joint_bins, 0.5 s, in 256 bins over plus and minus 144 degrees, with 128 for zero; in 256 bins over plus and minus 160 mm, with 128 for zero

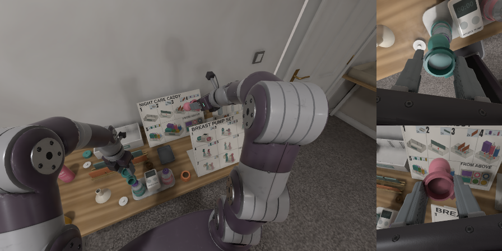R joints 27 3 5 115 67 37 83, 501 -271 399, 73 26 -64, 34 -94 1, 42. L joints -14 18 11 111 2 41 159, 402 98 221, -2 -2 -100, -55 -83 3, 46. Torso joints 751. Base. Camera 16 -32 809, 65 -26 -71, -38 -93 0

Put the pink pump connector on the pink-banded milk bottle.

128 128 128 128 128 128 128 88 127 128 129 129 128 126 128 98 128 128 128 128
